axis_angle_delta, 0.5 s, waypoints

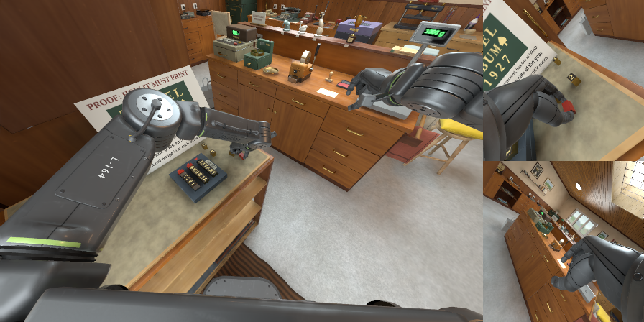R 545 -268 316, 47 0 -88, 88 0 47, 19, tips 12 18 104, 13 61 105, 6 37 63, -9 34 55, -18 33 50. L 589 22 34, 0 0 -100, -72 -70 0, 9, tips 13 -25 105, 13 -54 105, 5 -37 62, -8 -34 55, -18 -33 49. Base. Camera 131 2 536, 64 3 -76, 5 -100 0

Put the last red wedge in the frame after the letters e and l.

right rotation: -0.25 -0.52 0.82 0.3; gripper: 1.9; thumb: 0.0 0.0 0.0; index: 0.0 0.0 0.0; middle: 0.0 0.0 0.0; ring: 0.0 0.0 0.0; little: 0.1 0.0 0.0
left position: 0.0 0.0 2.2; rotation: 0.00 0.27 -0.96 0.8; gripper: 0.0; thumb: 0.1 -1.5 -0.6; index: 0.2 1.4 -0.4; middle: 0.0 0.0 -0.6; ring: 0.0 0.0 -0.3; little: 0.1 0.0 -0.4
base: 0.0 0.1 -0.1
